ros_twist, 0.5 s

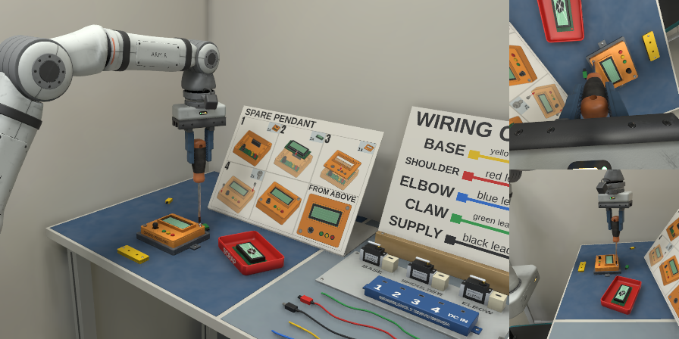R 624 -54 207, -1 0 -100, -88 48 1, 32. Camera -247 -787 566, 79 52 -32, 56 -83 2

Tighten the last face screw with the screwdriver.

twist: {linear: {x: 0.000, y: 0.000, z: -0.013}, angular: {x: 0.00, y: -0.01, z: 1.29}}
gripper: {position: 0.022}
